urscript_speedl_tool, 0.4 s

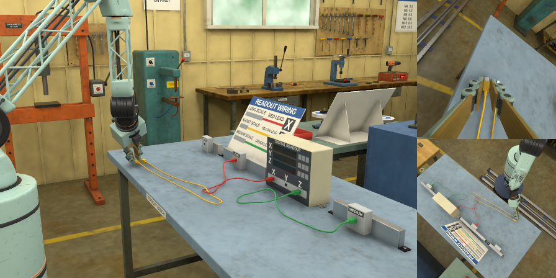R -327 504 1733, -3 77 63, 73 -42 54, 17. Base. Camera 537, 0 24 97, 100 1 0

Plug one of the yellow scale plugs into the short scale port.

speedl(in_tool([0.000, 0.016, 0.004, 0.41, 0.00, 0.25]), a=5)
rq_move(230)
set_base([0.000, 0.000, 0.000])
